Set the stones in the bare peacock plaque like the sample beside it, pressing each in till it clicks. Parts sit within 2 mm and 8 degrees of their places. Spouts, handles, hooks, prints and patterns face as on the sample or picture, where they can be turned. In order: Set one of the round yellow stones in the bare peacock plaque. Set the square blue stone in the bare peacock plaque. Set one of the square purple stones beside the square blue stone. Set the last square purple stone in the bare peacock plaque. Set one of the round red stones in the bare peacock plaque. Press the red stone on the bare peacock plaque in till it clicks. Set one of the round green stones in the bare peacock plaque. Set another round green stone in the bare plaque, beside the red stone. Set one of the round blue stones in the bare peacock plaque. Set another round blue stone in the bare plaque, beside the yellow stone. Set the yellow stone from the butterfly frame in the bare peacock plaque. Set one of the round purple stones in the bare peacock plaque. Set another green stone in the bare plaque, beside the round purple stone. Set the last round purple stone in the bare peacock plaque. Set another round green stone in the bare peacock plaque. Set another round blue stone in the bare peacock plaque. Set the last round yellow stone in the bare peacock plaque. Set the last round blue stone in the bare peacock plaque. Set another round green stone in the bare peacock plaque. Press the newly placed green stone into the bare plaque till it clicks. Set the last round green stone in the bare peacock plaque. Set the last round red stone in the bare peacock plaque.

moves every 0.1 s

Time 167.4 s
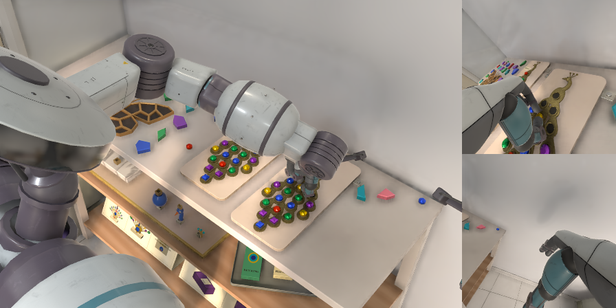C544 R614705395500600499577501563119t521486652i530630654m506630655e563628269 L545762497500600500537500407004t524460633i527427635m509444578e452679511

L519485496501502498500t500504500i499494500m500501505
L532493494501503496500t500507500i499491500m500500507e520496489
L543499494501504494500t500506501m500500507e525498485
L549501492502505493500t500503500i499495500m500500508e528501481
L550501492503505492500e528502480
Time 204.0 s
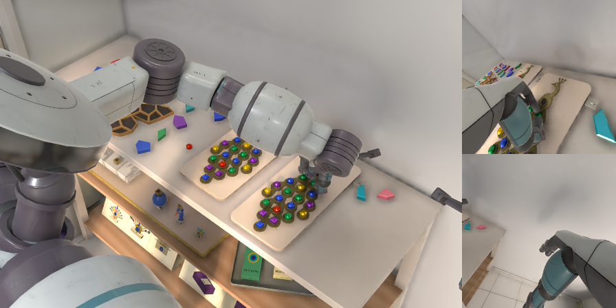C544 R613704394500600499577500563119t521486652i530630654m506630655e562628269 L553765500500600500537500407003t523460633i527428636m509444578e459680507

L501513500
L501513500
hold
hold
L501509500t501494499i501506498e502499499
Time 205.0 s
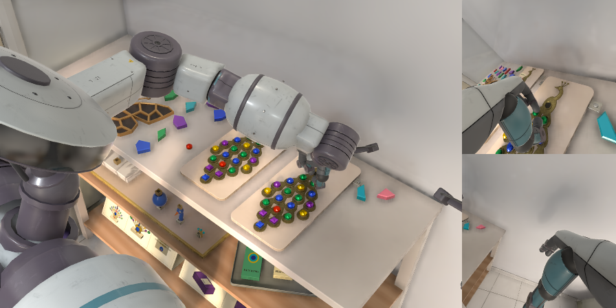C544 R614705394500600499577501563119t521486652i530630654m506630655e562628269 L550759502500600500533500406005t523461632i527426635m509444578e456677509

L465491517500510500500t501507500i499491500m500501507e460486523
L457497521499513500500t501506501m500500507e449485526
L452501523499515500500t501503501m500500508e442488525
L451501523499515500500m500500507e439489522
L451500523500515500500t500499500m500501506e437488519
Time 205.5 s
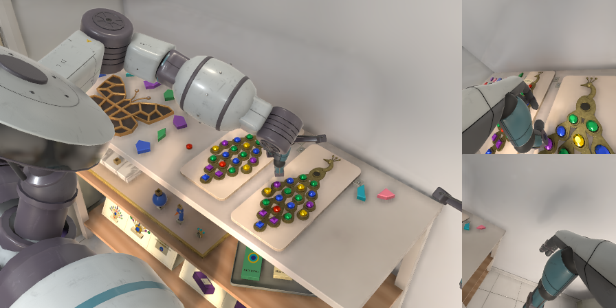C544 R614704395500600499577500563119t521486652i530630654m506630655e562628269 L527758514500600500508500400015t524467633i526418635m509445590e429670522

L451500522500515501500
L452499522499514500500
L452500523499514500500e432490507
L452501523499515500500e434492502
L452500523500515500500e432492498
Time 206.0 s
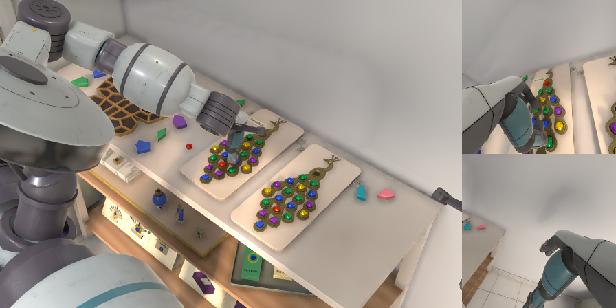C544 R614704395500600499577500563119t521486652i530630654m506630655e562628269 L500758526500600500479500402014t524466633i526418635m509446592e393665528

L452500523500515500500e431493494
L452500523499515500500e431493490
L452502522499514500500e433495486
L454502522500514499500
L462507518500512499500
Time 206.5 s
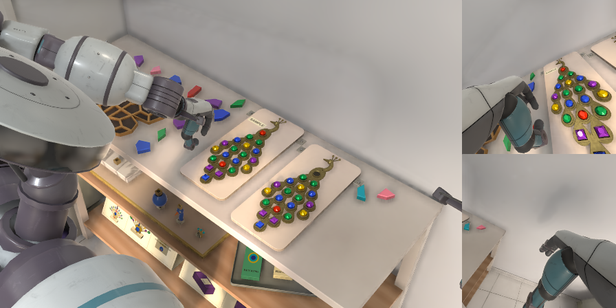C544 R614704395500600499577500563119t521486652i530630654m506630655e562628268 L475758539500600501454501411014t524466633i526418635m509446592e357662522

L472514513499508500500
L486514507499504500500
L496510503
L500505501
L500502500
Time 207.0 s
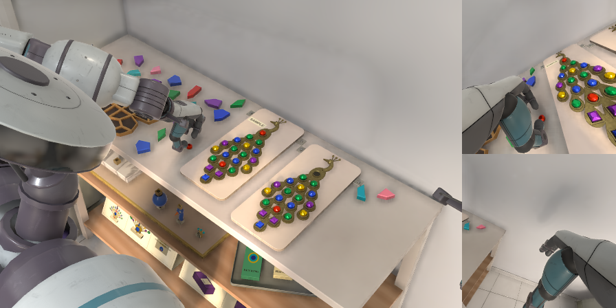C544 R614705395500600499577501563119t521486652i530630654m506630655e562628269 L470763541500600500449500414014t524466633i526418635m509446592e349663519

hold
hold
L500503500t500499500i500502500
L501506500t500495500i500505500
L501507500
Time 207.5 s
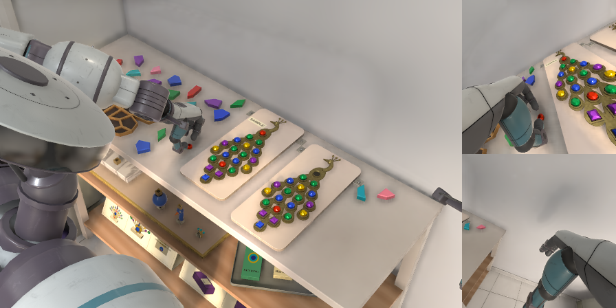C544 R614704395500600499577500563119t521486652i530630654m506630655e562628269 L470765541500600500449500414010t524464633i526421635m509446592e350664519

L500507501i500505500
L500506500i500505500
L500505500t500499500i501505500
L500503500t500498500i501505500
L500502500t500497500i501505500
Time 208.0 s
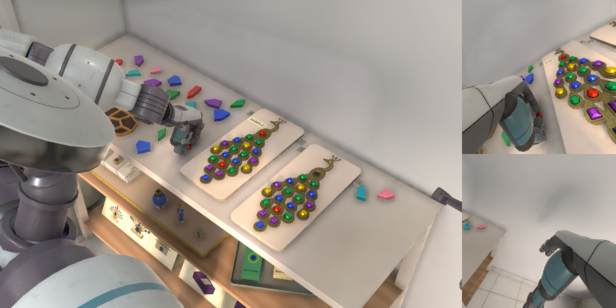C544 R614704395500600499577500563119t521486652i530630654m506630655e562628269 L470768541500600500449500414003t524460633i527428635m509446592e351664519

Lt500496500i500505500
Lt500499499i500501499
Lt501497498i501502498m500500498
Lt501495497i501504497m500501496
L500500500i501505497
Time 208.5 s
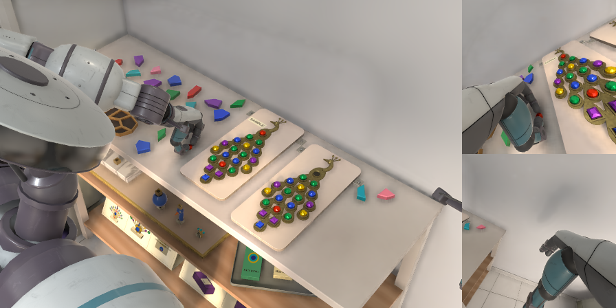C544 R614704395500600499577500563119t521486652i530630654m506630655e563628269 L470768541500600500449500414002t524460633i527428635m509446590e351664520

L500497500t501494497i501506497m500500496
L500492500m500500496
L501484499m500500496
L504479498m500500496e500491500
L513480496500501500500e507493503
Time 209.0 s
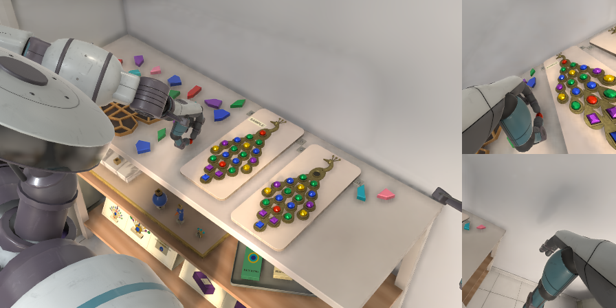C544 R614704395500600499577500563119t521486652i530630654m506630655e562628269 L471760541500600500449500414002t524460633i528428635m509446584e349662519

L524483493500502500500t500494498m500500496e518496507
L536491488500503501500
L546496486500503501500
L551500484500503500500m500499498
L552500483500503500500e553501512
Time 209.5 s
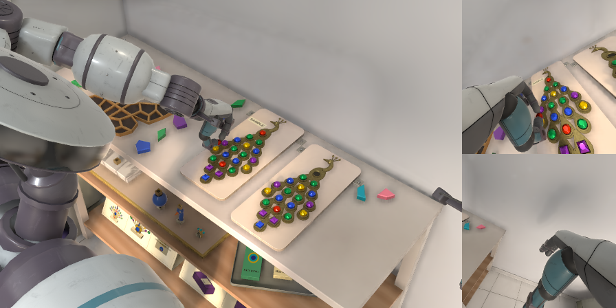C544 R614705395500600499577501563119t521486652i530630654m506630655e563628269 L493757533500600500444500417003t524460634i528429635m509446580e367662525

L552500483500504500500e553499510
L553499483501504499500t501493497m500499499e553500507
L552501483501504500500e551502505
L552499483500504500500e551501502
L552500483500503500500e552504499
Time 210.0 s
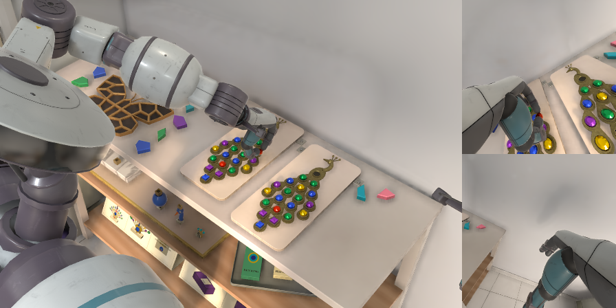C544 R614704395500600499577501563119t521486652i530630654m506630655e563628269 L522757524499600500438499421003t524460634i528429635m509445579e397662528

L553499483500503499500e550502497
L552501482500504499500e549502495
L551501484501504499500e547504493
L547503485501503499500e544506491
L540506487500503500500e539507490
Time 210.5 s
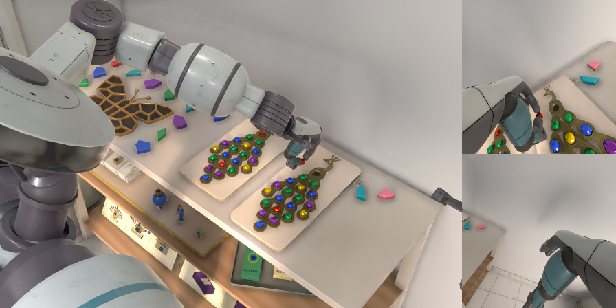C544 R614704395500600499577500563119t521486652i530630654m506630655e563628269 L549758515500600500434500425003t524460634i528429635m509445578e424664524

L528505491e528505492
L516505495500501499500e516504495
L507503498
hold
hold
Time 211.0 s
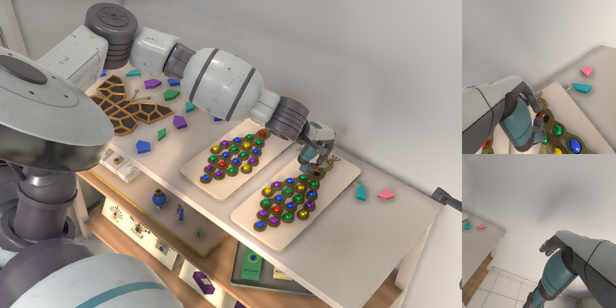C544 R614704395500600499577500563119t521486652i530630654m506630655e563628269 L555760513500600500433500426003t524460634i528429635m509445578e432666522

hold
L502501498t502492497i501507497
L504502496t502488495i501510495m500500501
L504504496i502511495
L503506496t501487494i502512494
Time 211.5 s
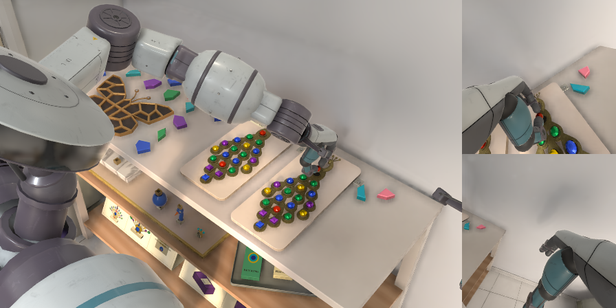C544 R614704395500600499577500563119t521486652i530630654m506630655e562628269 L557761511500600500433500426003t524460634i528429636m509445579e433667521

L501507497
L500507499
L500506500
L500505500
L500506500
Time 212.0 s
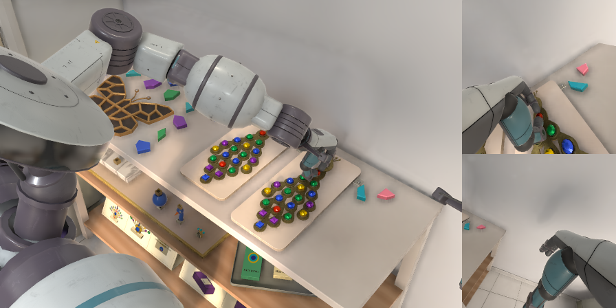C544 R614704395500600499577500563119t521486652i530630654m506630655e563628269 L557764511500600500433500426003t524460634i527429636m509445579e434669521

L500508500
L500511500
L500513500
L500514500
L500514500
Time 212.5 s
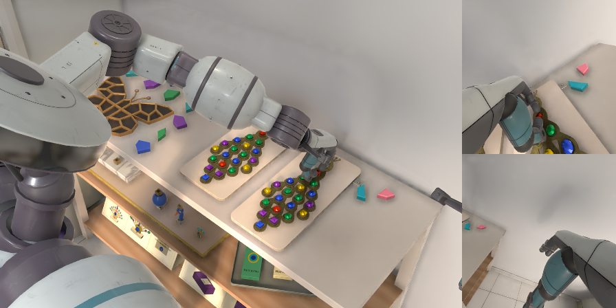C544 R613704394500600499577500563119t521486652i530630654m506630655e563628269 L557764511501600500433501426004t523461633i527429635m509445579e434670521

hold
L499514499
Le503502499
hold
hold
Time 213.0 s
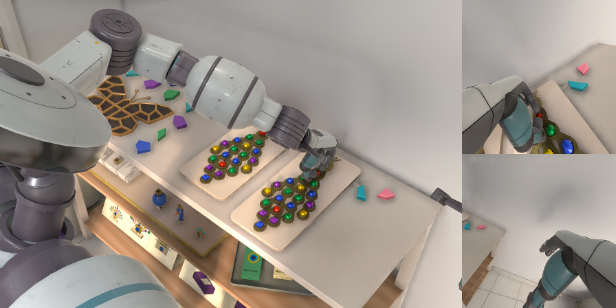C544 R613704394500600499577500563119t521486652i530630654m506630655e563628269 L557764511501600500433501426004t523461632i527429635m509445579e434669521

L500512499t502490497i502509497m500500499
L500510500t501497499i501503499m500500499
L500505499t500501500i499500500m500500501
L500499499i499499500m500500501
L499490499t500502500
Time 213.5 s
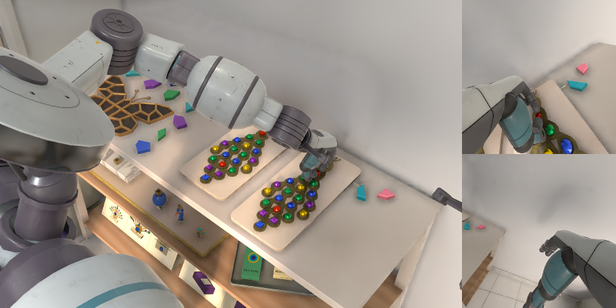C544 R614705395500600499577501563119t521486652i530630654m506630655e562628269 L557764511500600500433500426005t523461632i527428635m509445580e434669521

L496481499t500502500i500499500
L489474498t500504500i499496500m500500502e489484505
L481472496t501507501i499490500m500501507e482481507
L472468495t501509501i498488500m500502509e474481508
L465466493t501509500i498487500m500501509e465481509
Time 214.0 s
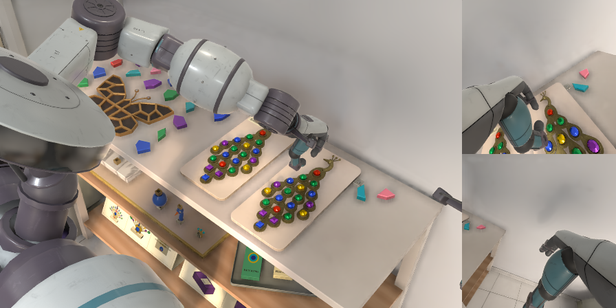C544 R614704395500600499577500563119t521486652i530630654m506630655e562628269 L547749509501600500433501426018t523470633i526417635m509446587e426661524

L461468493t500511505i499489501m500500506e463482508
L459471492t499511511i498489506e461484507
L461475492t497511515i497489511m500499502e463487505
L465478492t498507513i498495510e467490503
L473483494t499503506i499498506e474492502
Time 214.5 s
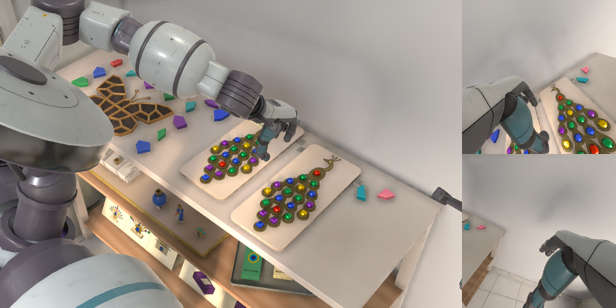C544 R614704395500600499577500563119t521486652i530630654m506630655e562628269 L527734505501600500433501426041t521485649i522402646m509445592e405654527

L482488496t497498500i499498504e483493501
L491492498t497499498
L498494500t500500498
L500499500t502501499
hold
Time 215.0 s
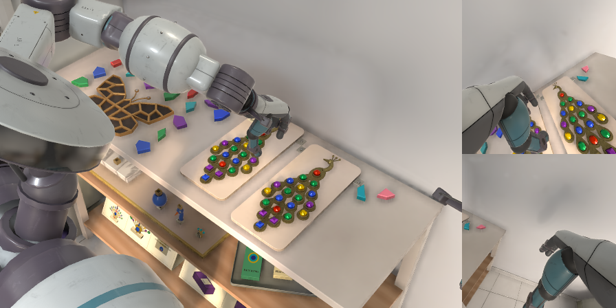C544 R614704395500600499577500563119t521486652i530630654m506630655e562628269 L524731504500600500433500426041t521484648i521399649m509445592e400652528

L500500500
hold
hold
hold
hold
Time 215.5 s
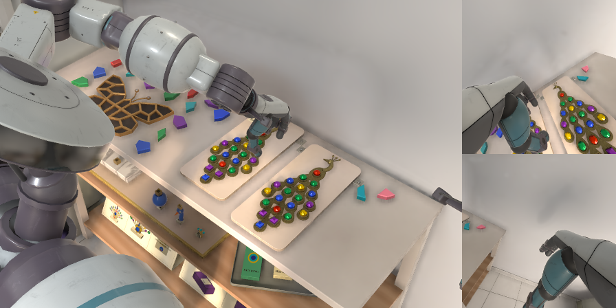C544 R614704395500600499577500563119t521486652i530630654m506630655e562628269 L523731504500600500433500426041t521484647i521399649m509445592e400652528

hold
R500500500
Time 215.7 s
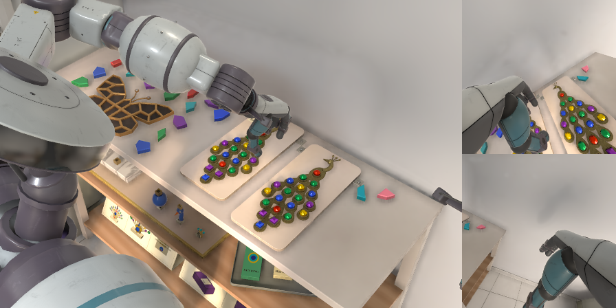C544 R614704395500600499577500563119t521486652i530630654m506630655e562628269 L523731504500600500433500426041t521484647i521399649m509445592e400652528

done
